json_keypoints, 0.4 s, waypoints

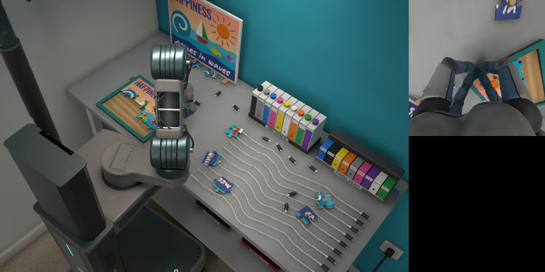R 403 42 67, 0 1 -100, -12 99 1, 22, tips 0 -21 157, 20 0 157, 0 20 157, -20 0 157. Base. Camera -429 -682 1270, 51 37 -77, 60 -80 1
{"arm": {"points": [403.2, 41.4, 187.1, 405.9, 21.5, 67.0, 400.7, 62.8, 67.2], "thumb": [0.0, -20.6, 156.9], "index": [20.1, 0.0, 157.1], "middle": [0.0, 20.1, 157.1], "ring": [-20.0, 0.0, 156.8]}, "base": [0.0, 0.0, 0.000]}

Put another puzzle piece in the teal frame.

{"arm": {"points": [455.1, -67.3, 187.1, 448.6, -87.3, 67.2, 462.2, -48.2, 67.1], "index": [20.2, 0.0, 157.1], "middle": [0.0, 20.2, 157.0], "ring": [-19.3, 0.0, 156.8]}, "base": [0.1, 0.0, 0.000]}
